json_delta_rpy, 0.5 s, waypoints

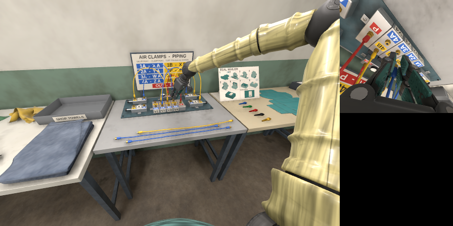R 838 -297 148, 44 22 -87, -45 89 0, 13. Base. Head -18 34. Camera 134 -29 509, 78 -26 -57, -32 -95 0

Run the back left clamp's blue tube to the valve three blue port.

{"arm": {"position": {"x": 27.9, "y": 15.1, "z": -13.6}, "rotation": {"roll": 0.0, "pitch": -0.3, "yaw": 0.0}, "grip": 0.00}}
